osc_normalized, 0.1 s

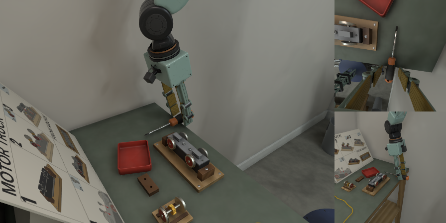R 550 -595 36, -28 -1 -96, 1 -100 0, 63. Camera 976 -64 477, -48 -69 -54, -82 57 0

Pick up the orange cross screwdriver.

[-0.008, 0.001, 0.002, -0.001, -0.144, 0.003, 0.29]
